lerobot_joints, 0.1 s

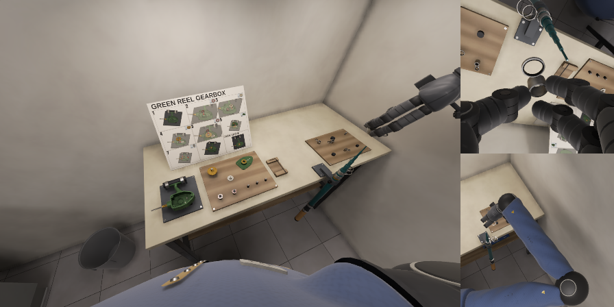R joints 22 117 -14 128 -54 38 4, 510 -483 274, 19 40 -90, -68 71 18, 7, tips 0 -18 176, 15 18 178, -15 5 176. Torso joints 599. Base. Camera 130 -11 591, 66 -1 -75, -2 -100 -1
{"j1.pos": 21.5, "j2.pos": 117.2, "j3.pos": -13.5, "j4.pos": 127.6, "j5.pos": -54.3, "j6.pos": 37.6, "j7.pos": 4.1, "grip.pos": 5, "thumb_x.pos": 0.0, "thumb_y.pos": -18.5, "thumb_z.pos": 176.5, "index_x.pos": 15.2, "index_y.pos": 17.9, "index_z.pos": 178.0, "middle_x.pos": -15.2, "middle_y.pos": 4.9, "middle_z.pos": 175.6, "t1.pos": 598.5, "forward.pos": 0.0, "left.pos": 0.0, "turn_left.pos": 0.0}

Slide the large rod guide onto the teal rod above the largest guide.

{"j1.pos": 13.3, "j2.pos": 120.4, "j3.pos": -8.9, "j4.pos": 125.3, "j5.pos": -54.7, "j6.pos": 46.2, "j7.pos": -14.9, "grip.pos": 0, "thumb_x.pos": 0.0, "thumb_y.pos": -13.0, "thumb_z.pos": 174.4, "index_x.pos": 15.2, "index_y.pos": 8.7, "index_z.pos": 174.6, "middle_x.pos": -15.2, "middle_y.pos": 4.6, "middle_z.pos": 175.4, "t1.pos": 599.4, "forward.pos": 0.0, "left.pos": 0.0, "turn_left.pos": 0.0}
